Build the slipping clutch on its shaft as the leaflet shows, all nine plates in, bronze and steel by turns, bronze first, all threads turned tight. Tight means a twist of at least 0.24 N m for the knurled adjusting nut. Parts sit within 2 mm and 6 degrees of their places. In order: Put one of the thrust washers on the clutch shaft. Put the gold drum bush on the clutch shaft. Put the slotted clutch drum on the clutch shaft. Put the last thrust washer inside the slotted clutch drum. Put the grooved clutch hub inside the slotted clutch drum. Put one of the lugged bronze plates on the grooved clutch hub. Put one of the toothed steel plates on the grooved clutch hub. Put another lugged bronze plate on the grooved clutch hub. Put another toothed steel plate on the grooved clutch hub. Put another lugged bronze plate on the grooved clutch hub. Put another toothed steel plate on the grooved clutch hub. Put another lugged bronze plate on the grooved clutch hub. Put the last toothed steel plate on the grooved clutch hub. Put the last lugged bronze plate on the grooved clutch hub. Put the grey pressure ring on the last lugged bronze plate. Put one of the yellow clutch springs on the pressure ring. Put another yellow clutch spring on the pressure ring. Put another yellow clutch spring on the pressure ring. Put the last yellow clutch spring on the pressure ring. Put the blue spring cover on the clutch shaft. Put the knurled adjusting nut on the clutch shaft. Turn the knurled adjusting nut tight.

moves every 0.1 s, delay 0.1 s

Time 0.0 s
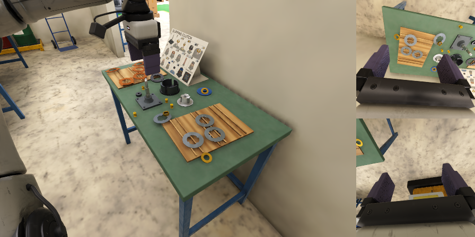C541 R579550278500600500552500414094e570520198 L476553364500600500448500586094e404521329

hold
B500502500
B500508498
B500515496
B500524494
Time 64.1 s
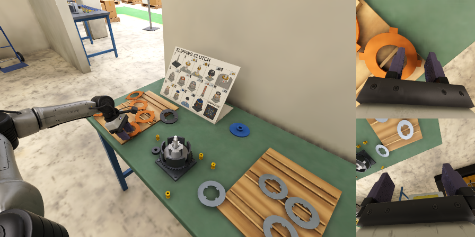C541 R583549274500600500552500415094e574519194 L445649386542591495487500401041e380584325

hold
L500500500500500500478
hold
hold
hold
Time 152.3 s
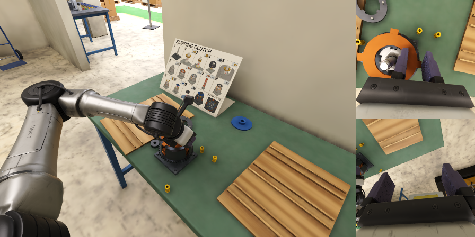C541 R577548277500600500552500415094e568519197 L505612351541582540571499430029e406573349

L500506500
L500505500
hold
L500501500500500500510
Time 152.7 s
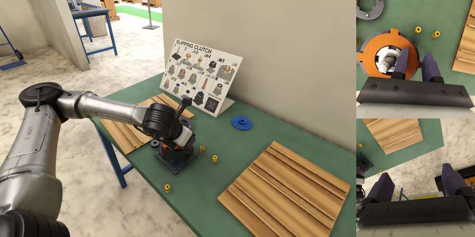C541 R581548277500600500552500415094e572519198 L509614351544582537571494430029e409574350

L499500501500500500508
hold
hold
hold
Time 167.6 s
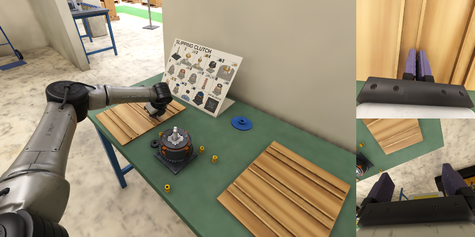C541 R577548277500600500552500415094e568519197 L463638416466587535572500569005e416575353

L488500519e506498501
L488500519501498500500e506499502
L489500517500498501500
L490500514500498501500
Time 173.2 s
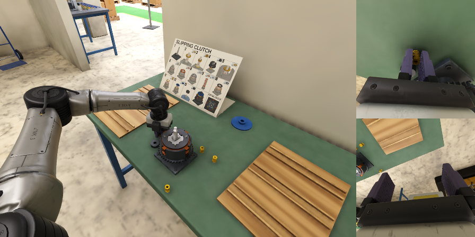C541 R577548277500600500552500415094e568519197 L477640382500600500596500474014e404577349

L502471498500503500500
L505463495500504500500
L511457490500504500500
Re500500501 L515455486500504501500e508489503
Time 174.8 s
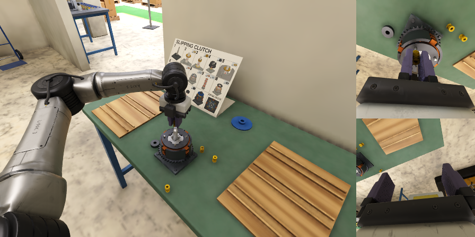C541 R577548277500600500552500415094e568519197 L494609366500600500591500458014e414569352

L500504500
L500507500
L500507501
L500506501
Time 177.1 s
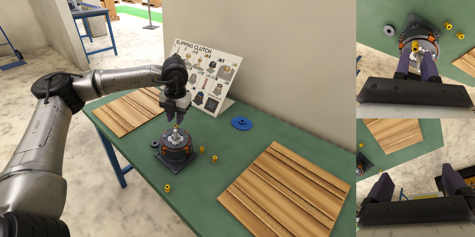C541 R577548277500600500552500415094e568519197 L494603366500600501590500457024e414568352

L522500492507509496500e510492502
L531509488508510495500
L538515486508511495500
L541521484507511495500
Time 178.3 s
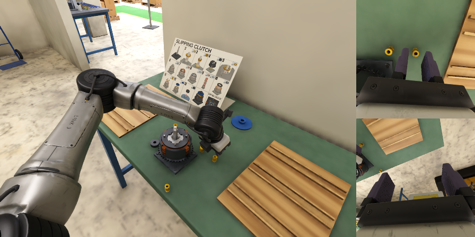C541 R577547277500600500552500415094e568519197 L533630352532592524560500420028e440569356

L501509500
L500502501
L500500501
hold
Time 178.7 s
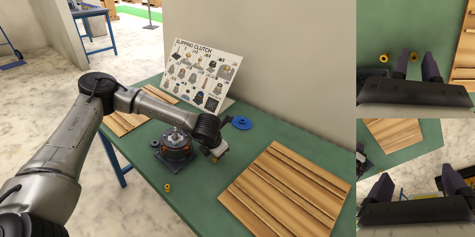C541 R577547277500600500552500415094e568519197 L533632352535591524557500418028e439570356

hold
hold
L500500501
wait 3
L499504500500496500500
L499507501500491500500
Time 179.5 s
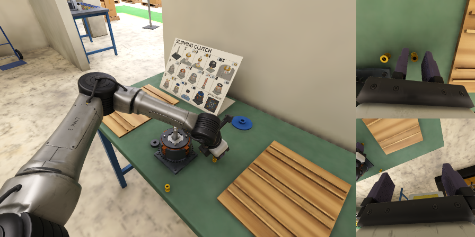C541 R577547277500600500552500415094e568519197 L533632352535591524557500418028e439570356

L499509500500488500500
L500509500501489500500
L500513500500493500500
L500515500500497500500
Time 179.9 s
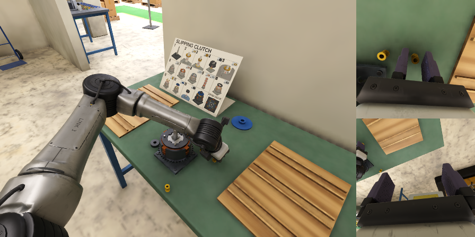C541 R577547277500600500552500415094e568519197 L533636352531591529569500428028e442572356

L499511500
hold
hold
L500500500500500500479
hold
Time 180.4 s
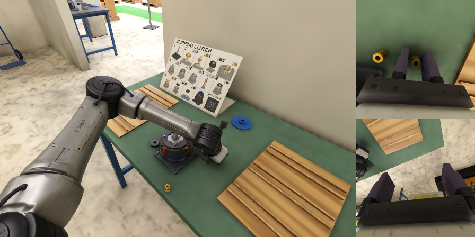C541 R577547277500600500552500415094e568519197 L532640352530591530570500429028e443573356

L500500500
hold
hold
hold
hold
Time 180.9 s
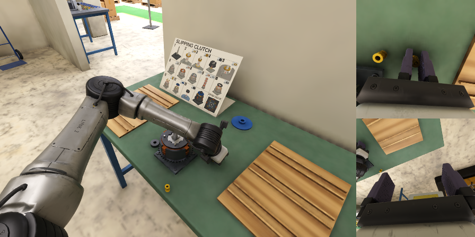C541 R577547277500600500552500415094e568519197 L532640352530591530570500429014e443573356

hold
L500498500
L500491500500502500500
L500480500500504500500
L496469501500510500500e486486499
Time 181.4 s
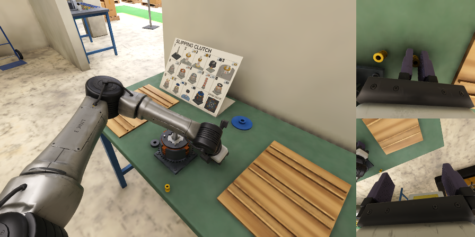C541 R577547277500600500552500415094e568519197 L532637352531591529569500427014e441572356

L490461502500515500500
L482456503500518500500
L474455504500519500500
L467457506500519500500
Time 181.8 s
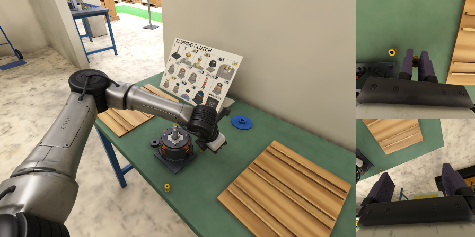C540 R581547278500600500552500415094e572518198 L531620354536590522552500414014e432567356

L463462507500519500500
L463469507500519501500
L465476506500519501500
L473487505500518500500
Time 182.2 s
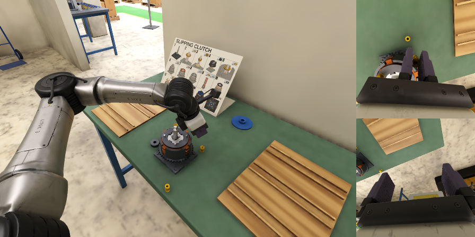C540 R581547278500600500552500415094e572518198 L516605356541590512527500404014e414570352

L481497503500516500500
L490510502500510500500e489502496
L497518501
L500514500
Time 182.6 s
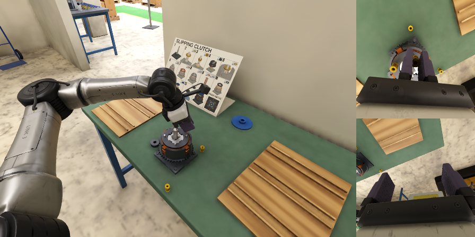C540 R581546278500600500552500415094e572517198 L509605357543590504508500400014e408571350

L500506500
hold
hold
L500502500
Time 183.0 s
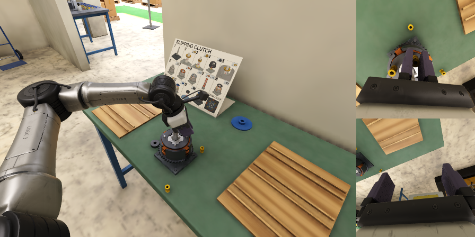C541 R577548277500600500552500415094e568519197 L505609356543590504508500400014e405573349

L500505500499500500500
L499507500
L499507501
L500508500
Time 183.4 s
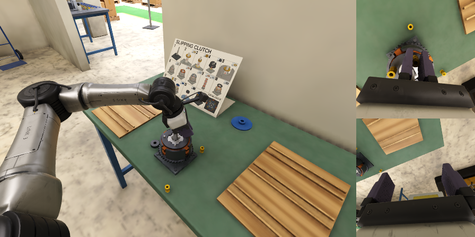C541 R577548277500600500552500415094e568519197 L505611357543590503508499400014e404573349

L501508500
hold
hold
hold
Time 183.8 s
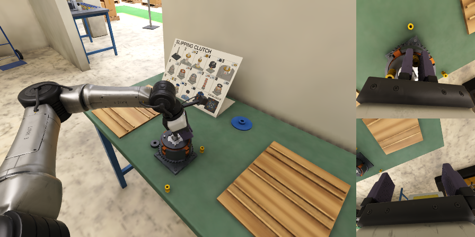C541 R577548277500600500552500415094e568519197 L505614357543590503508499400014e404574349

L500500500
L500500500500500500510
hold
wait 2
L500499500
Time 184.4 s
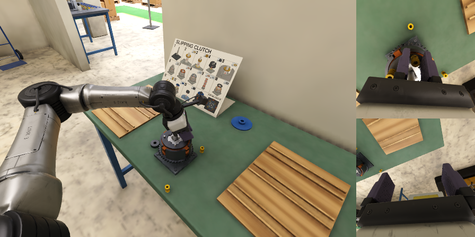C541 R577548277500600500552500415094e568519197 L505614357543590503508499400024e404574349

L500493500
L500486500
L500477500
L500472500500500500504
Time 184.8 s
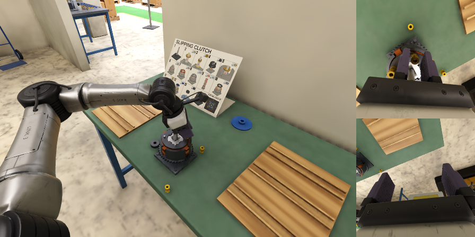C541 R577548277500600500552500415094e568519197 L505608357543590503508499400024e404573349

L502475499500500502500
L506484496500500504500
L513494490500500506500
L519503482500500507500
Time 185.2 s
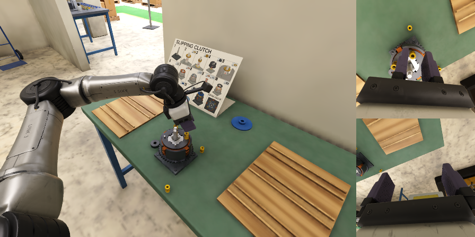C541 R577548277500600500552500415094e568519197 L508601355538592503508500400028e410570350

L519512471499500508500e529488508
L514518462499500508500e527488506
L505523457500500508500
L495527456500500508500
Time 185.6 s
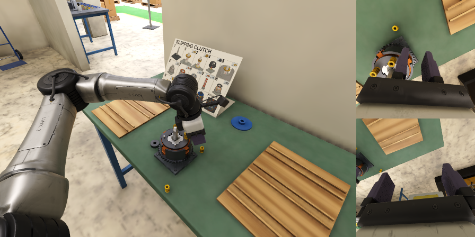C541 R577548277500600500552500415094e568519197 L514608340527596503508500400028e421566353

L485530457499501508500
L478531461499501508500
L471532467499500508500
L466531474499500508500
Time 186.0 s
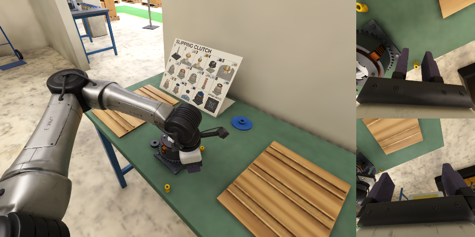C541 R577548277500600500552500415094e568519197 L505620324516599502508500400028e423568354

L463529484499500508500
L463525493499500508500
L468519500499500508500
L475513504499500508500
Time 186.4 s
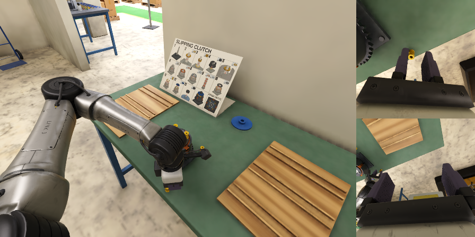C541 R577548277500600500552500415094e568519197 L492630320506600501508500400028e417572353

L487506504
L495502502500500503500
L500500500500500501500
hold
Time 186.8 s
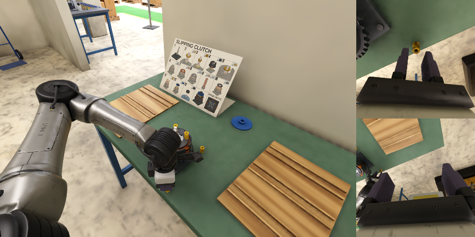C541 R577548277500600500552500415094e568519197 L487632321500600500508500400028e412574352

L500501500
L500507500
L500513500
L500517500
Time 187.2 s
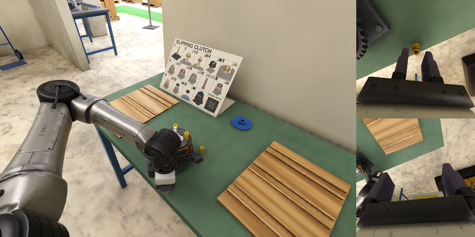C541 R577548277500600500552500415094e568519197 L487635321500600500508500400028e413574352

L500517500
L500511500e503500500
L500504500e501498500
Le501498500
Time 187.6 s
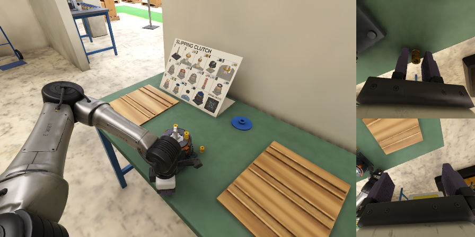C541 R577548277500600500552500415094e568519197 L487640321500600500508500400028e414575352

L500500500500500500479
hold
hold
hold
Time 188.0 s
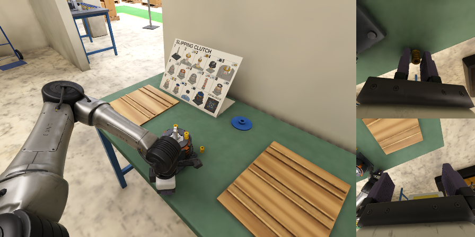C541 R577548277500600500552500415094e568519197 L487640321500600500508500400018e414575352

hold
hold
L500499500
L500491500
L500482501
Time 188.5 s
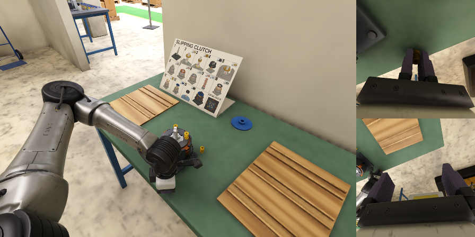C541 R577548277500600500552500415094e568519197 L487640321500600500508500400014e414575352

L499472504
L499465510
L499460518
L498459526
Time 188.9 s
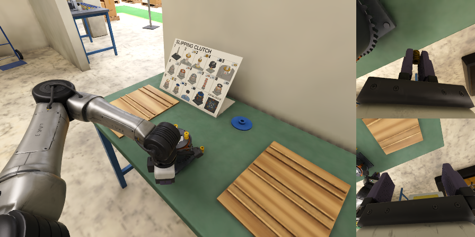C541 R577548277500600500552500415094e568519197 L487627323500600500508500400014e411573351

L497461533
L497465538
L497468541500499500500
L497472542
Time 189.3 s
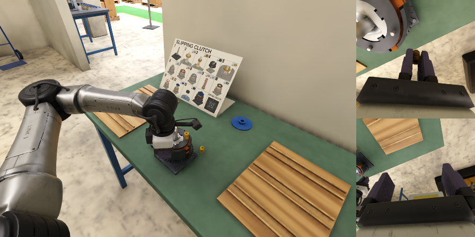C541 R577548277500600500552500415094e568519197 L486612337500600499508499400014e405572349

L497479540
L497486534
L498494526
L499503517
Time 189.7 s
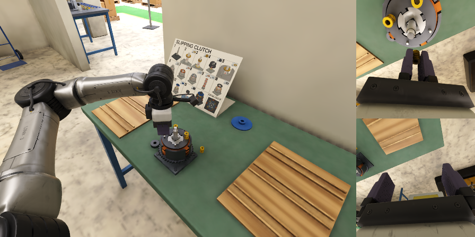C541 R577548277500600500552500415094e568519197 L484603353500600499509499400014e404572348

L500513509
L500518503
L500513500
L500505499
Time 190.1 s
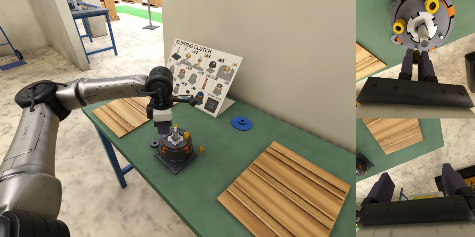C541 R577548276500600500552500415094e568519197 L484609356500600499509499400014e403573348

hold
hold
L500503500
L500506500
L500507500
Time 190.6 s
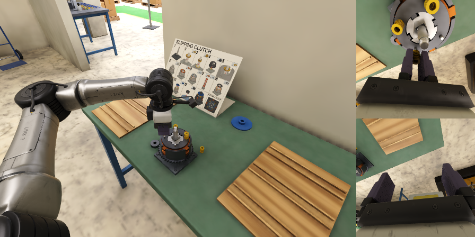C541 R577548277500600500552500415094e568519197 L484610356500600499509499400014e403573348

L500506500
L500507500
L500508500
L500506500
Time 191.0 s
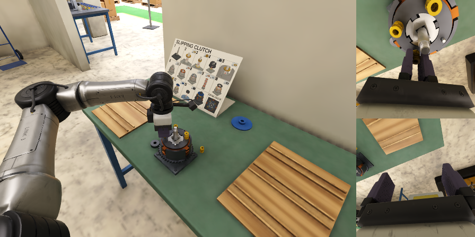C541 R577548277500600500552500415094e568519197 L484612356500600500509500400014e403574348

hold
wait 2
L500500500500499500510
hold
hold
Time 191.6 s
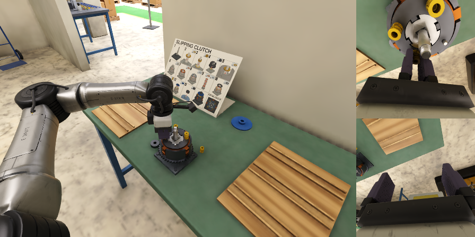C541 R577548277500600500552500415094e568519197 L484614356500600500509500400014e403574348

hold
hold
hold
L500496500
L500489500
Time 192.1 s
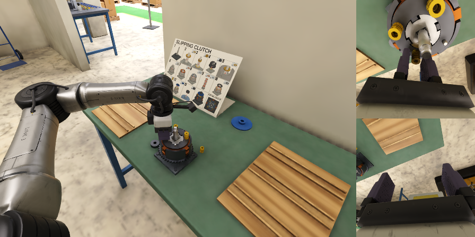C541 R577548277500600500552500415094e568519197 L484613356500600500510500400024e403574348

L500481500
L500474500
L503468501501502500504
L507466501500506500500e511488503
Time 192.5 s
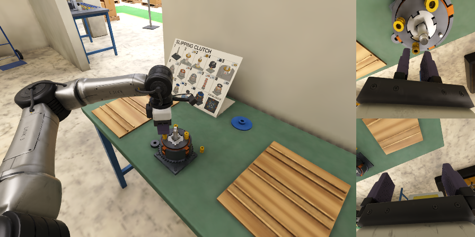C541 R577548277500600500552500415094e568519197 L484605356500600500510500400024e403573348

L515469502500508500500e519484506
L525475504500509500500e527482508
L535486505500509500500e534482509
L543497507500509500500e540483509
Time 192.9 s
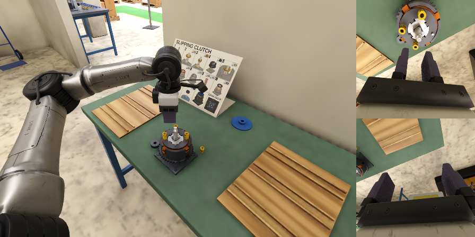C541 R577548277500600500552500415094e568519197 L492593358500600500498500400028e411567351

L545511507500509500500e541488508
L543524506500510500500e538493506
L537534505500510500500
L530541505501509500500
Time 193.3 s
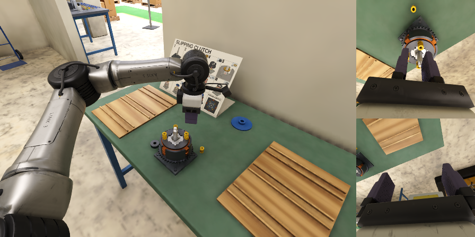C541 R577548277500600500552500415094e568519197 L511601361499600499483499402028e430562354

L523546504501509499500
L517549503500509499500
L511549502500510500500
L507544501500510500500
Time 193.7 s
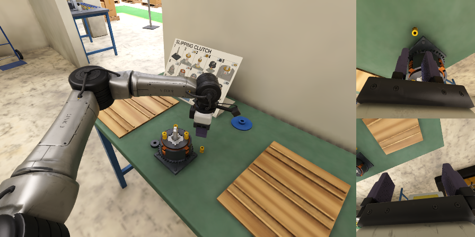C541 R577548277500600500552500415094e568519197 L519618362500600500472499404028e437565355

L504536500500509499500e507510501
L501528501500509499500e502504500
L500518501500507500500e501502500
L500508500500504500500e499502500
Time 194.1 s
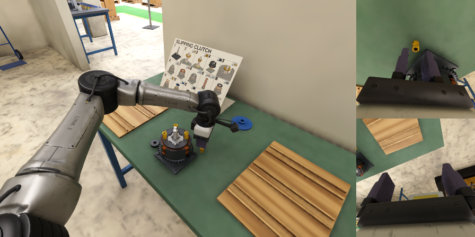C541 R577548277500600500552500415094e568519197 L520632362500600500459500409028e440569356

Le499500500
hold
hold
hold
L500506500
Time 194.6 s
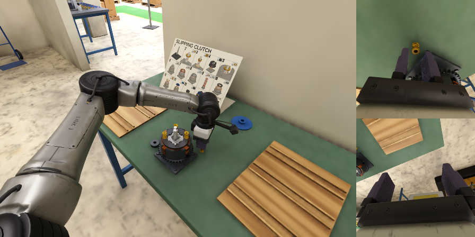C541 R577548277500600500552500415094e568519197 L520632362500600500457500410028e441569356

L499513500
L499518500
L500518500
L500512500
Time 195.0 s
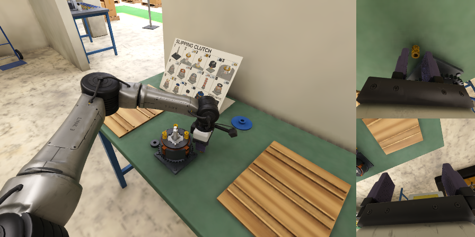C541 R577548277500600500552500415094e568519197 L520637362500600500457500410028e441571356

hold
hold
L500500500500500500479
hold
hold
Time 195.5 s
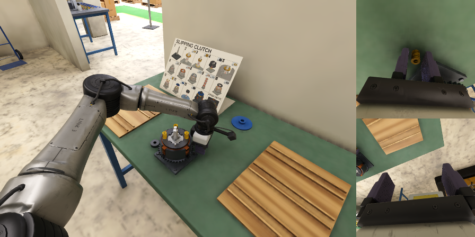C541 R577548277500600500552500415094e568519197 L520640362500600500457500410028e442572356

hold
hold
hold
L500498500
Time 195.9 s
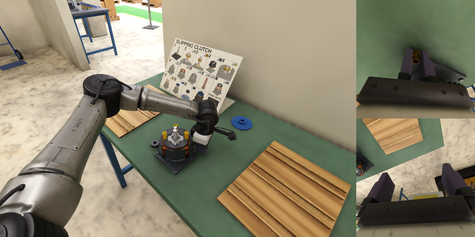C541 R577548277500600500552500415094e568519197 L520640362500600500457500410015e442572356

L500490500500499500500
L500480500500498500500
L499468500501496500500
L498458499501494500500
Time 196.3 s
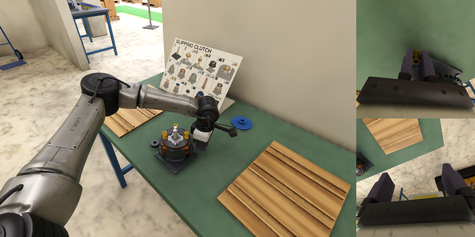C541 R577548277500600500552500415094e568519197 L520632362500600500460500408015e440570356

L496451497500493500500
L492448496499493500500
L488447494500493500500e487484498
L483448490500493500500e484483497
